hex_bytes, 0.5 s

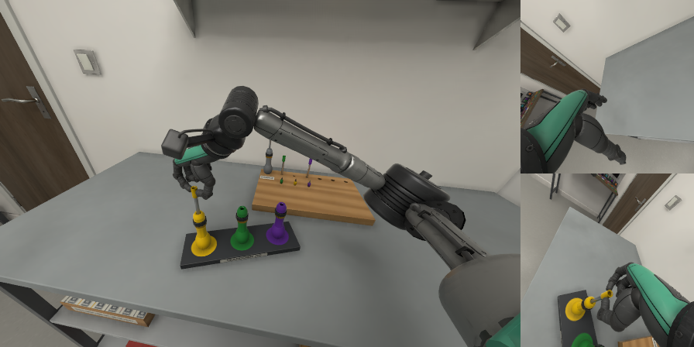R -132 246 310, -3 100 1, -86 -4 50, 7, tips 19 31 106, 19 61 108, 6 45 62, -10 43 56, -22 42 51. L -461 148 206, 0 100 0, 35 0 -94, 96, tips 15 12 123, 21 -106 124, 4 -106 125, -13 -107 122, -28 -104 102. Base. Head -20 23. Camera 436, 3 51 86, 100 -5 0

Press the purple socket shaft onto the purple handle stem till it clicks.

71C7CA7518047FE854DD77F37D87F77F382E8018007E88968047DA8587F97E983D800800800800800800000800800800800800800800800800800800800800800800800800800800800
